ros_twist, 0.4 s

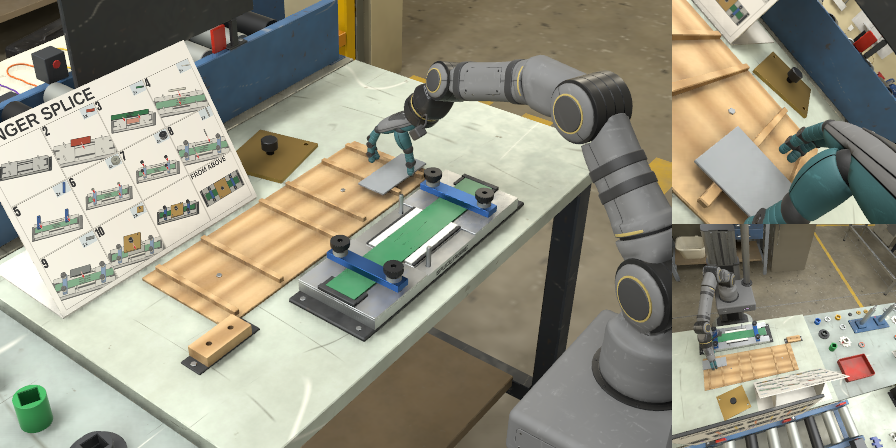R 624 -142 36, 0 0 -100, 100 2 0, 68, tips 13 -1 105, 20 79 105, 5 79 105. Base. Camera -256 1040 953, 53 -62 -58, -77 -64 -2

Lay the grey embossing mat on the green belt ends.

twist: {linear: {x: 0.001, y: 0.000, z: -0.033}, angular: {x: 0.00, y: 0.00, z: -0.02}}
gripper: {position: 0.055}
thumb: {thumb_x: 0.000, thumb_y: 0.012, thumb_z: -0.001}
index: {index_x: 0.000, index_y: -0.021, index_z: 0.000}
middle: {middle_x: 0.000, middle_y: -0.017, middle_z: -0.001}
cmd_vel: {linear: {x: 0.000, y: 0.000}, angular: {z: 0.000}}
